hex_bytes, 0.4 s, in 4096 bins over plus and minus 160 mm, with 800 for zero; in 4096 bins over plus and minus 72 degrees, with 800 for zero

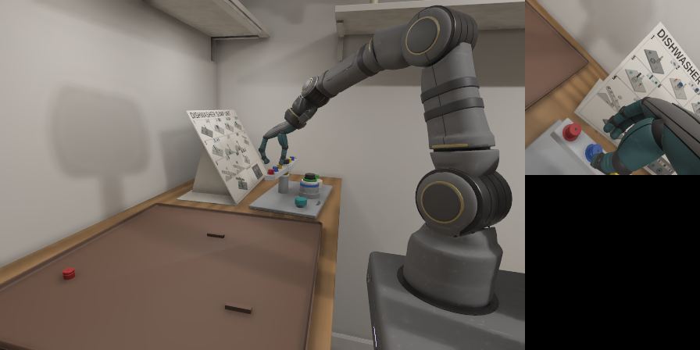R 36 149 811, 0 100 0, -93 0 36, 29, tips 13 18 105, 20 60 106, 5 60 105. Base. Camera 283, 1 23 97, 100 -3 0

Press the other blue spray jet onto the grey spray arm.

8037E88BE800800800A2F800800800800800800800800800800800800
